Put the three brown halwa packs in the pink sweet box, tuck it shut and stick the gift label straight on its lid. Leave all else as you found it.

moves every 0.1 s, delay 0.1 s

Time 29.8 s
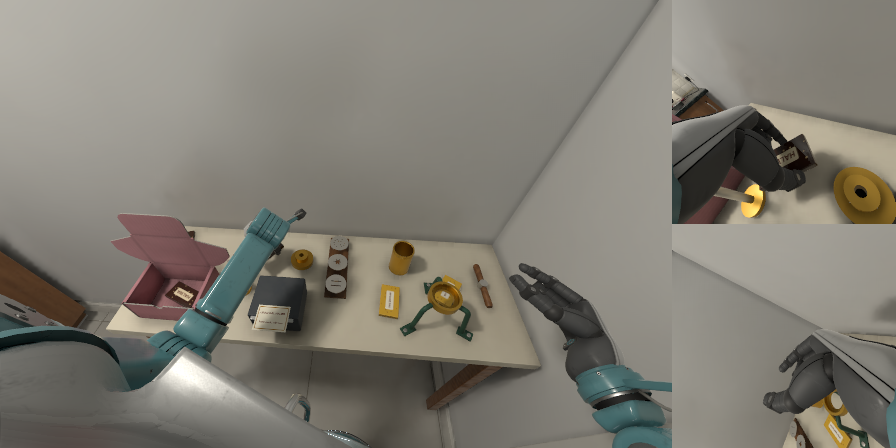C546 R569586304438487577569537562023t515518625i515570626m506544574e566609185 L450644363513598517581500441030t515485624i514424625m506456566e434609274

Rt500505500i500493500 L541478481502513498500e499501496
Rt500505500i500493500 L540479481502513498500m500499499e496500500
Rt500505500i501493500 L539480480502513497500e499500499
Rt500506500i501493500 L539481478502514497500e504501497
Rt500506500i501493500 L540482476501514497500e507502495
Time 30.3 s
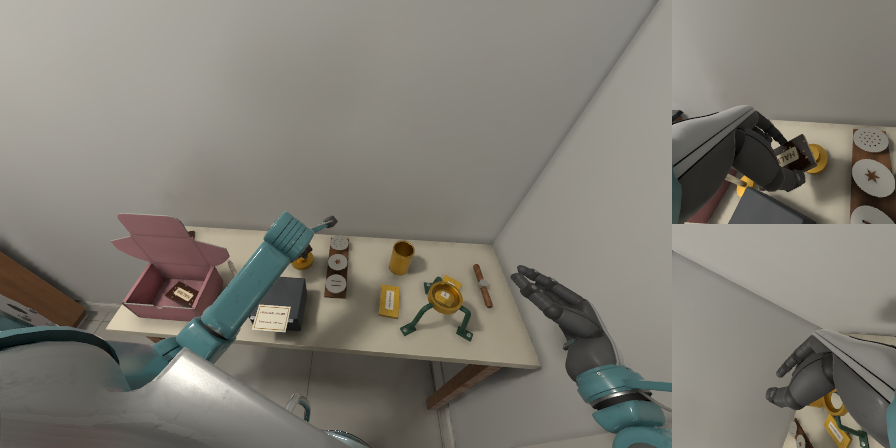C546 R569586304438487577569537562011t516526625i516559626m506544574e566609185 L472632353520596517565500424030t515485624i514424625m506455563e434610272

Rt500506500i501493499 L541482475501514497500e504500501
Rt499506500i500495499 L540483474501514497500e501499506
Rt499506499 L538485473501514497500e503500503
Rt500506500 L538487472501514496500e507501501
Rt500506500 L539487472501514496500e505499507
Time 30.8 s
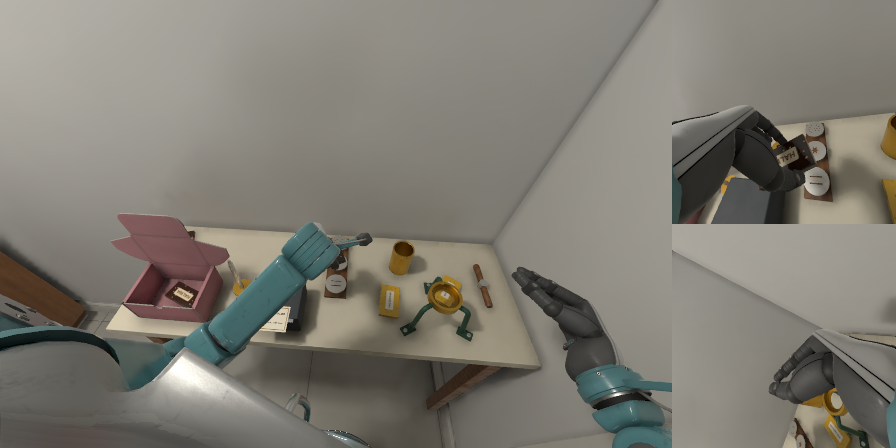C546 R569586304438487577569537562000t515535625i517551626m506544574e566609185 L494623340529595514543500410030t515485624i514424625m506455563e437610272

Rt500505500 L538488472501514497500e507498509
Ri500498500 L538488472501514497500e513499504
Rt501506498i501494498m500500499 L540488471500514496500e519500499
Rt501505498i501495498m500500497 L541488471500513496500e522500499
L541489471500513497500
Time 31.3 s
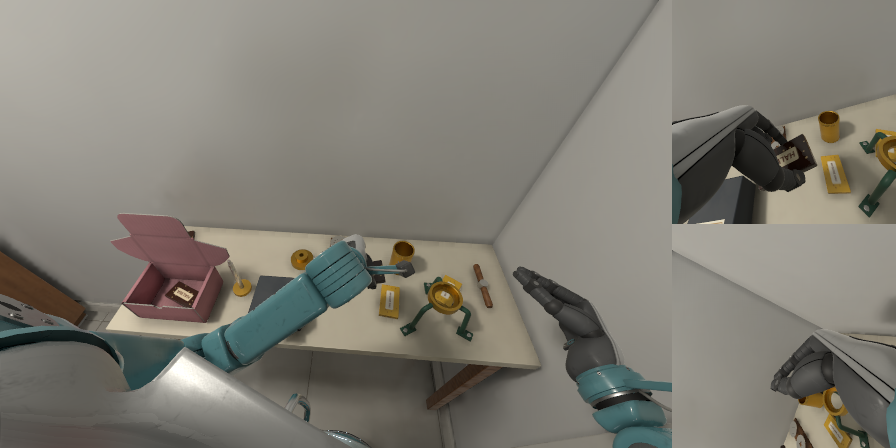C546 R569586304438487577569537562000t515539625i517551626m506544574e566609185 L513617326536593508521500402030t515485624i514424625m506455563e443610274

Rm500500497 L540489471500513497500
Rt500504499m500500497 L540489471500514496500
Rt500503499 L537490474500513497500
Rm500500498 L523493484500508498500
Ri501496499 L509497494
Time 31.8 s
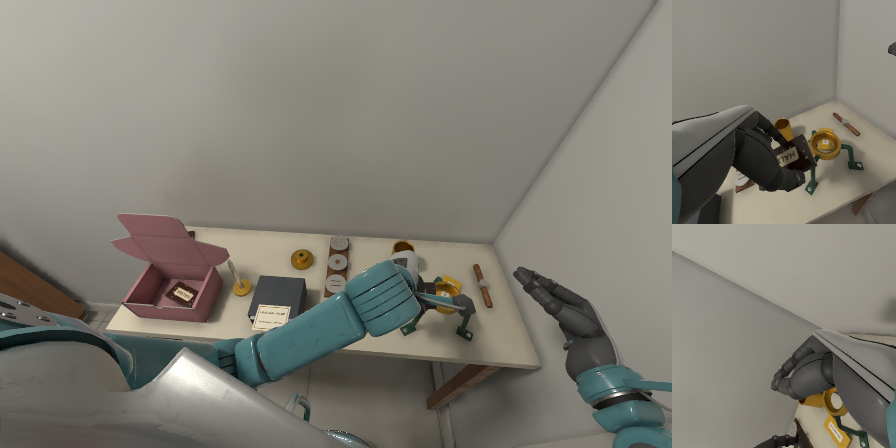C546 R569586304438487577569537562000t515540624i517551625m506544569e566609185 L537610310543590498495500400030t515485624i514424625m506455563e455609273

hold
hold
hold
B498504500
B496511500
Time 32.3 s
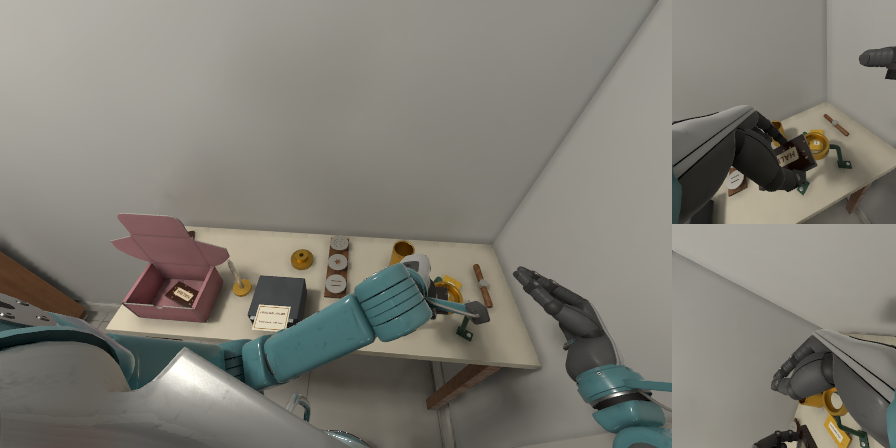C546 R569586304438487577569537562000t515540624i517551625m506544568e566609185 L539610308544590497492500400030t515485624i514424625m506455563e457609273

B494519501
Ri500497499 B491526501
B489533501
Rt500503499 B487540501
Lt499486498i502515497 B485546501
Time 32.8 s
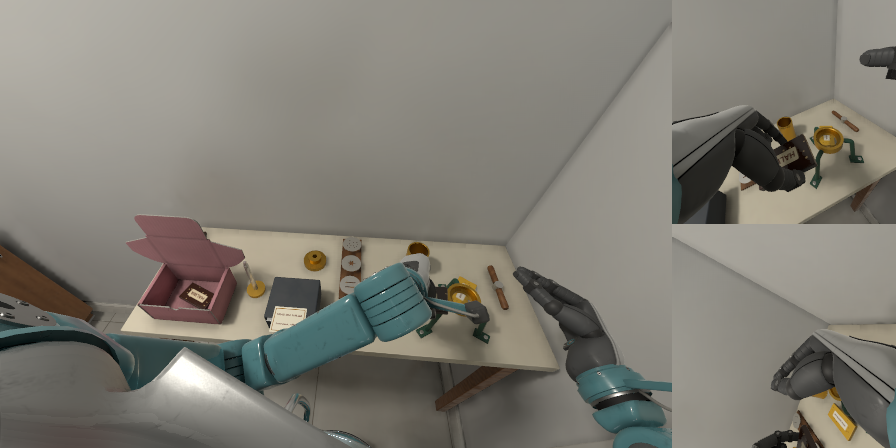C546 R569586304438487577569537562000t515540624i517551625m506544568e566609185 L539610308543590497492500400030t515485624i514424625m506455563e456609273

B483551501
B481556501
B480560501
B479563502
B479565502
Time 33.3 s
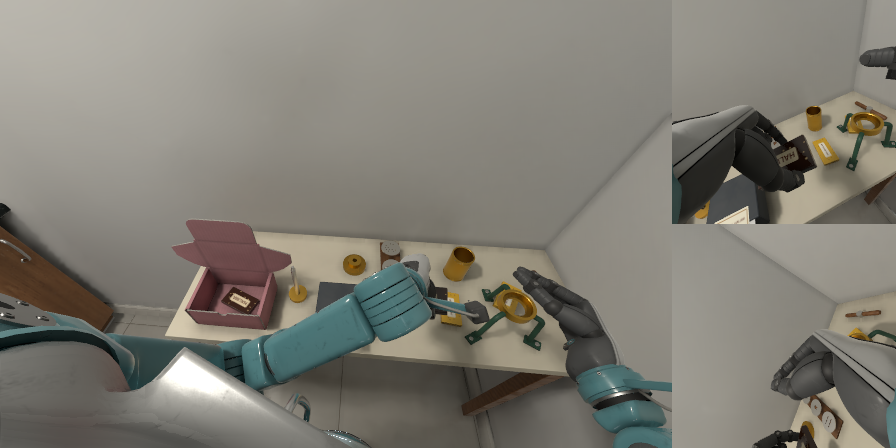C546 R569586304438487577569537562000t515539624i517551625m506544568e566609185 L539610308544590497492500400030t514485624i515425625m506455563e457609273

B479566501
B478566501
B478565502
B479563502
L500500500 B480561501
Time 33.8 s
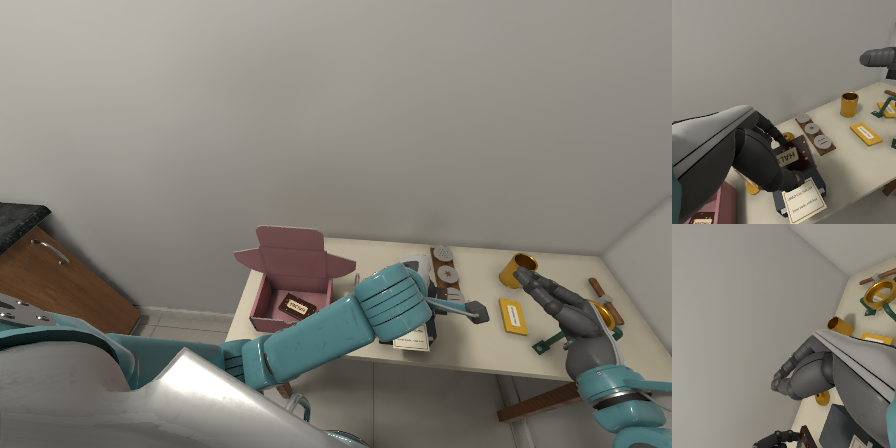C546 R569586304438487577569537562000t515539624i517551625m506544568e566609185 L539610308544590497492500400030t514485624i515425625m506455563e457609273

B481558501
Lt502486498i502514498 B482554501
B483549501
B485544501
Rt501502498 B488538501
